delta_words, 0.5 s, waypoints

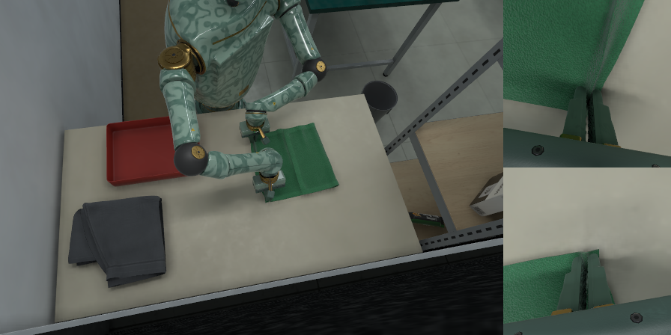R 130 1119 331, 8 94 -32, -97 0 -25, 5. L 71 1121 580, 1 100 -1, -97 1 -24, 5. Base. Camera 1136, 5 93 37, 100 -6 0

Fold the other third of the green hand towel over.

R right 6 up 14 away 1 tipaway 0 open 1 L right 6 up 14 away 2 tipaway 0 open 1 B500500500
